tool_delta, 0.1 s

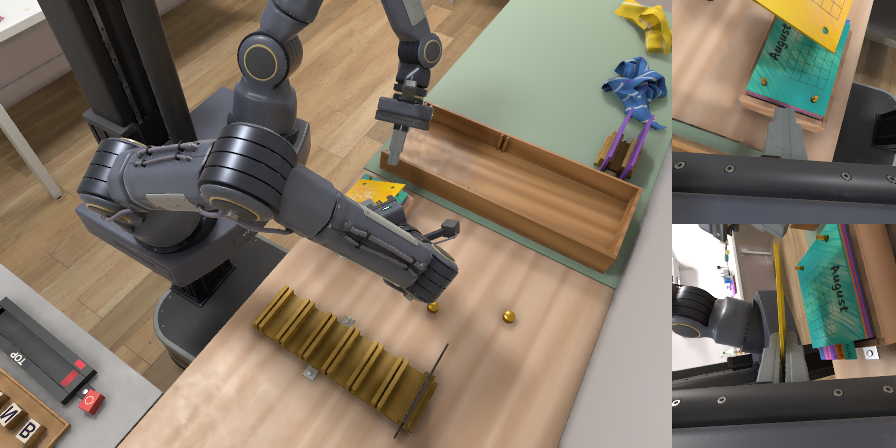R 64 698 562, -32 39 86, 27 91 -31, 3. L 124 739 728, -21 77 -61, -95 0 32, 0. Base. Camera 849, 0 80 60, 100 0 0

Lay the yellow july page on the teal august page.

R523512534519499515498 L500500500500500500501 B500500500
